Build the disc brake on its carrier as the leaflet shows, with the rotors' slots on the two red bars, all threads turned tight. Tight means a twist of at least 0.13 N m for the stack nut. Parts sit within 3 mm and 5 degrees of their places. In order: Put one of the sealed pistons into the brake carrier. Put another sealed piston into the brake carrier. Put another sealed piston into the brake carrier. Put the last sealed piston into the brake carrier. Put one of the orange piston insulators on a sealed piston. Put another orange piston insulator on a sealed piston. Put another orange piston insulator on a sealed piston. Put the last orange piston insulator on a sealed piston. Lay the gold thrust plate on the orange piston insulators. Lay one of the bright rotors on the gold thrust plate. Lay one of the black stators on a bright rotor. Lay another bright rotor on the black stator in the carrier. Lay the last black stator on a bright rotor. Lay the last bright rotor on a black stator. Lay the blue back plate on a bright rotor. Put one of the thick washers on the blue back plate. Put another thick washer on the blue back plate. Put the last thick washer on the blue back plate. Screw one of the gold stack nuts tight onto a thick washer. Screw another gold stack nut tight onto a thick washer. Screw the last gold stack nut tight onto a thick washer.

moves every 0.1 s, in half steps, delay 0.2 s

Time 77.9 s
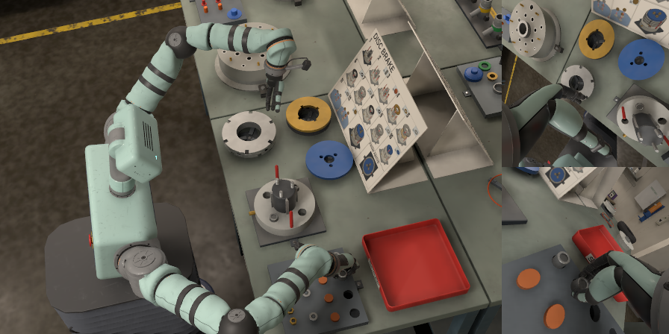C553 R532905464500600500591500542021t513522605i517555606m504556605e465840398 L490847566490569428519431431081t513511603i518411604m503410605e426810598

R497492500t501511497i500494498m500497499
R497486500500498500500
R497478500i500494499m500497499
R497468500m500496499
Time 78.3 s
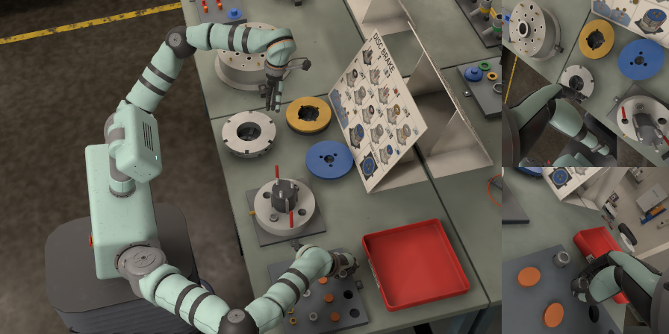C553 R532905464501600500590499545018t513524604i517554605m504555605e465840398 L490847566490569428519431431081t513511603i518411604m503410605e426810598

R497460503
R493452508
R484448515500496500500
R475444529500494500500
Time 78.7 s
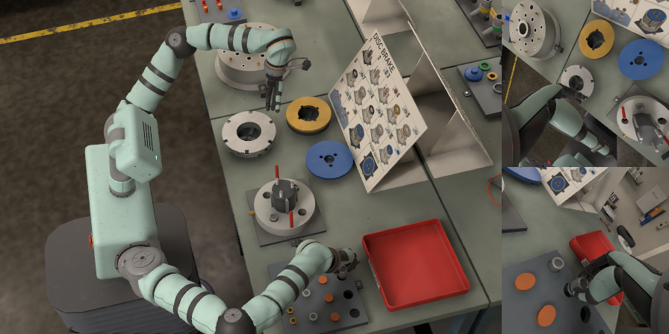C553 R532898464500600500589500545017t513524604i518554605m503555605e464838398 L490847566490569428519431431081t513511603i518411604m503410605e426810598

R465442544500490500500
R453440557500486500500
R444438568500484500500
R438438574499482502500e509468532
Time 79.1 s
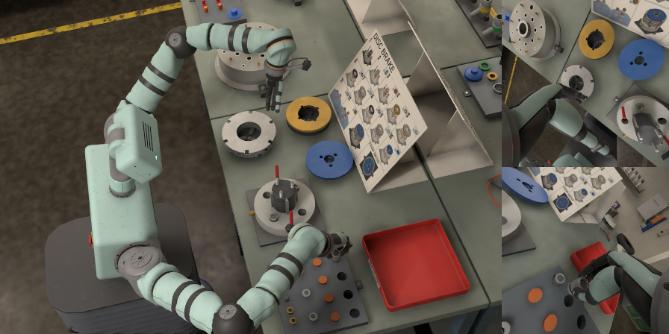C553 R526886472501600500586499550017t513524604i518554605m503555605e463833398 L490847566490569428519431431081t513511603i518411604m503410605e426810598

R436440577499480502500e511466539
R433444580500480500500e511470539
R433454580502480501500e516478543
R432466581502480501500e518478553
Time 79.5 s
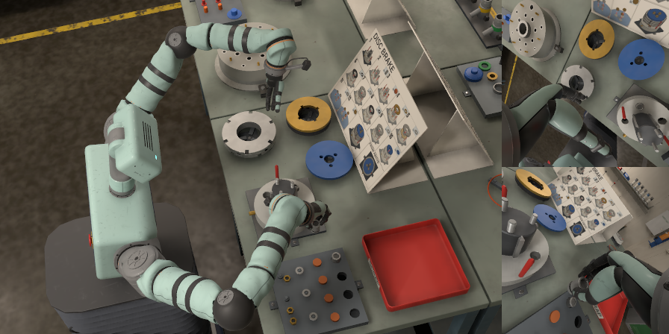C553 R513873488501600499578500562017t513524604i518554605m503555605e464826404 L490847566490569428519431431081t513511603i518411604m503410605e426809598

R431478586500478500500
R428488589500478500500
R427496587502478501500
R431504583502480501500
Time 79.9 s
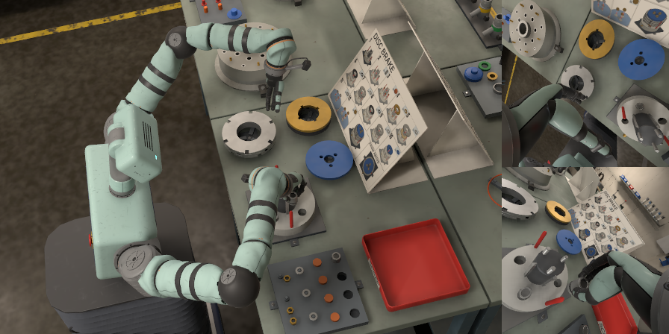C553 R498867507501600499567500574017t513524604i518554605m503555605e468820415 L490847566490569428519431431081t513511603i518411604m503410605e426810598

R441520571502482501500
R453540554503486500500
R468560536503490500500
R482572521500494500500
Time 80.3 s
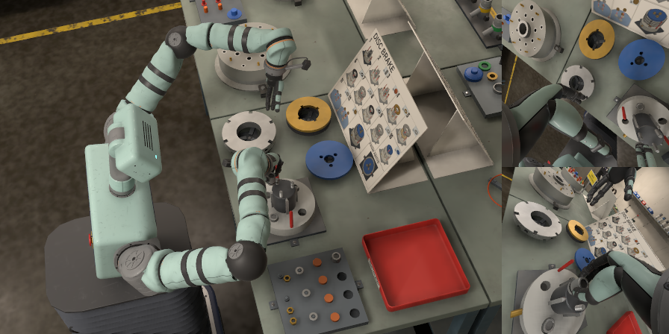C553 R484871524500600499556500583017t513524604i518554605m503555605e472819429 L490847566490569428519431431081t513511603i518411604m503410605e426810598

R491572508
R496564502
R497546497
R497526497
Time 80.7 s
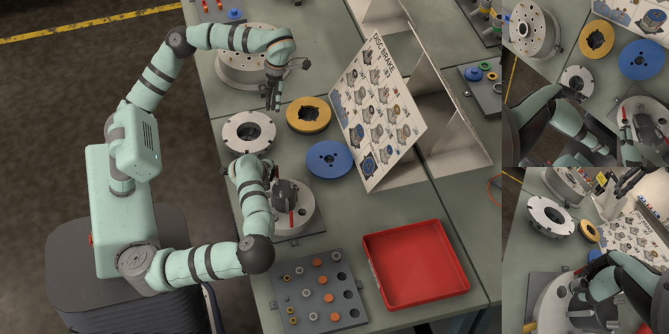C553 R481886529500600499553500585017t513524604i518554605m503555605e476825436 L490847566490569428519431431081t513511603i518411604m503410605e426810598

R497510497
R498500499
hold
hold
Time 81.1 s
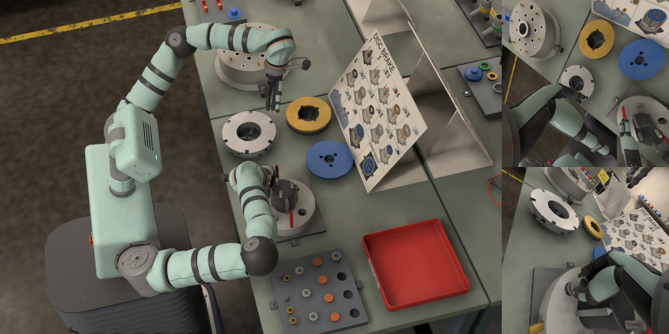C553 R481892529500600500553500585017t513524604i518554605m503555605e478829437 L490847566490569428519431431081t513511603i518411604m503410605e426810598

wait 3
R498496496
hold
hold
R498498499
